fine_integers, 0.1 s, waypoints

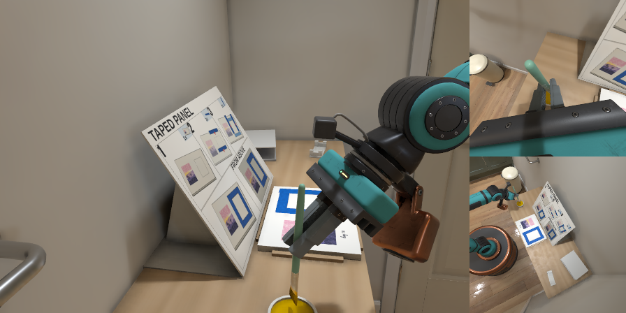R 349 431 141, 35 60 -72, 92 -37 14, 10. Camera 94 714 409, 75 -56 -36, -61 -79 -6
34942,43145,14096,-21605,-15419,-9863,1016

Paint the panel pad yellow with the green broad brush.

39310,38594,15231,-22681,-14349,-10184,4
